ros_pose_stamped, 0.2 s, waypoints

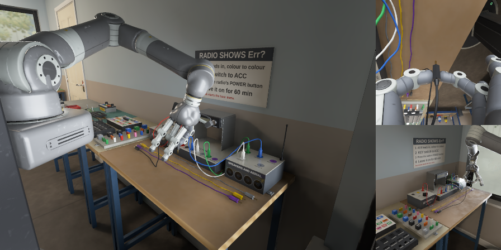R 395 -229 1021, -4 32 -95, -97 23 12, 7, tips 0 -20 157, 30 98 175, 0 10 160, -30 97 176. Base. Camera -263 -507 1323, 90 32 -29, 34 -94 1
pose: {position: {x: 0.3948, y: -0.2289, z: 1.0212}, orientation: {x: -0.604, y: 0.780, z: 0.140, w: 0.080}}
gripper: {position: 0.0075}
thumb: {thumb_x: 0.0000, thumb_y: -0.0204, thumb_z: 0.1570}
index: {index_x: 0.0303, index_y: 0.0978, index_z: 0.1754}
middle: {middle_x: 0.0000, middle_y: 0.0103, middle_z: 0.1601}
ring: {ring_x: -0.0303, ring_y: 0.0971, ring_z: 0.1758}
base: {forward: 0.0000, left: 0.0000, turn_left: 0.000}

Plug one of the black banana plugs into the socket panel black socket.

pose: {position: {x: 0.4417, y: -0.2189, z: 1.0292}, orientation: {x: -0.491, y: 0.854, z: 0.125, w: 0.118}}
gripper: {position: 0.0000}
thumb: {thumb_x: 0.0000, thumb_y: -0.0146, thumb_z: 0.1545}
index: {index_x: 0.0303, index_y: 0.0975, index_z: 0.1756}
middle: {middle_x: 0.0000, middle_y: -0.0003, middle_z: 0.1543}
ring: {ring_x: -0.0303, ring_y: 0.0967, ring_z: 0.1760}
